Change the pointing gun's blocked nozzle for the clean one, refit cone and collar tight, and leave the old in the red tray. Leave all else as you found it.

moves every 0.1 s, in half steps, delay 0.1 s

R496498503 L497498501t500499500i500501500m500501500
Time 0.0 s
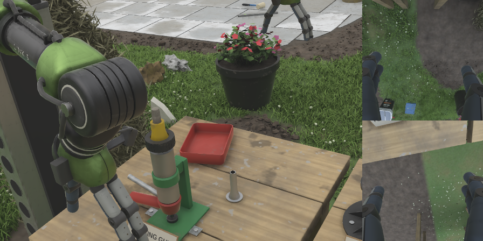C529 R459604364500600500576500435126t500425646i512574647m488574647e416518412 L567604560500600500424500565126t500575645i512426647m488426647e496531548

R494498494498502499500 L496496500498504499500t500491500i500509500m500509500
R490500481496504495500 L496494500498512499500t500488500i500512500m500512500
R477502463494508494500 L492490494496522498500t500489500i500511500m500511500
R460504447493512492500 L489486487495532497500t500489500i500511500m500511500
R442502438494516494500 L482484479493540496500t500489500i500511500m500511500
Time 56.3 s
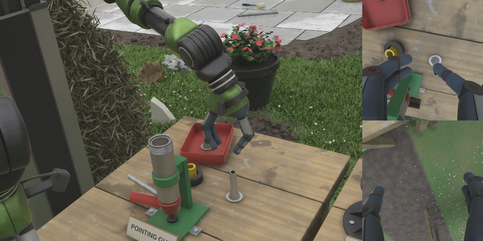C529 R439604343505600493561492422126t500425646i512574647m488574647e404519403 L512631449491599506584511447034t500526645i512475647m488475647e454547525

L511516449498512499500
L505516478
L502508492
hold
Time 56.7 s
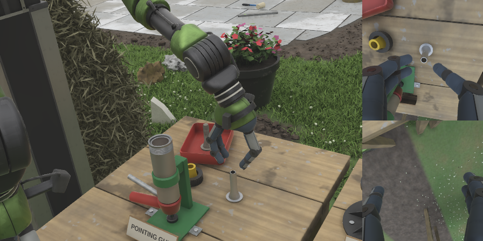C529 R439605343505600493561492422126t500425646i512574647m488574647e404519403 L514633440492599506581510442034t500526645i512475647m488475647e460542514

hold
hold
hold
L501518503t500499500i500501500m500501500
L501538503t500494499i500504499m500505499
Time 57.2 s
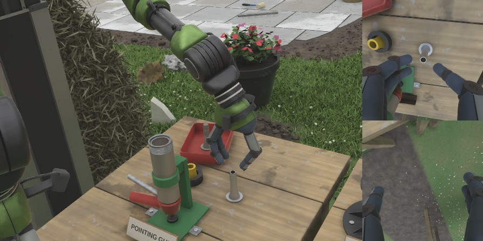C529 R439604343505600493561492422126t500425646i512574647m488574647e404519403 L514633440492599506581510442034t500526645i512475647m488475647e460541513

L501560503t500499500i500501500m500502500
L502568501t500495499i500505499m500505499
L499560502t500498500i500502500m500503500
L502544501t500496500i500504500m500504500
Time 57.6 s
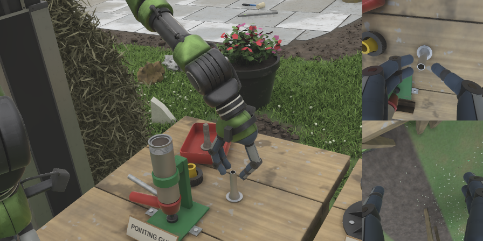C529 R439604343505600493561492422126t500425646i512574647m488574647e404519403 L514643440492599506581510442026t500522645i512478646m488479646e466536505

L498526504t500497501i500504501m500504501e557420415
L495510504t500497501m500504501e545432431
Lt500496500i500504500m500505500e526458459
Lt500495500i500506500m500506500
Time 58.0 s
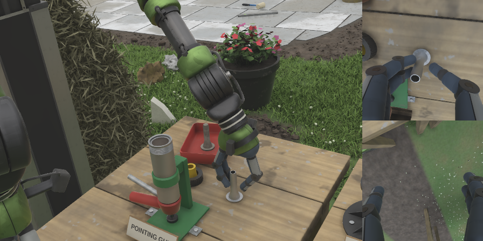C529 R439604343505600493561492422126t500425646i512574647m488574647e404519403 L514648439492600506581510442019t500519646i512482647m488483647e472527495

L495496509t500495500m500506500
Lt500495500i500505500m500506500
L496496507t500495500i500506500m500506500
Lt500500499i500506500m500501500
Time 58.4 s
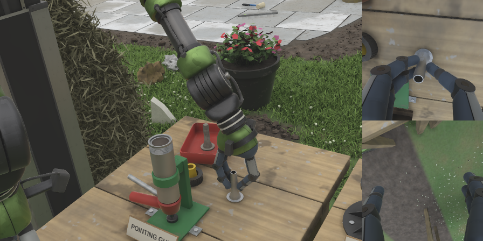C529 R439604343505600493561492422126t500425646i512574647m488574647e404519403 L514649439492600506581510442009t500514646i512487647m488489647e474524493

Lt500495498i500504498m500505498
Lt500490495i500507496m500508496
Lt500485493i500509495m500511495
hold
